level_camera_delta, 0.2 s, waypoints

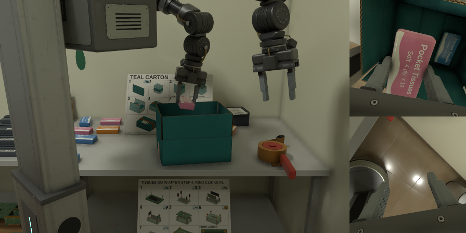R 284 201 831, 15 98 -12, 77 -19 -60, 63. L 39 290 1134, -19 98 -2, 97 19 12, 52. Base. Camera 517, 0 30 96, 100 1 0

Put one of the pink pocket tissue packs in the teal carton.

R500500500 L496522499500500500486 B500500500
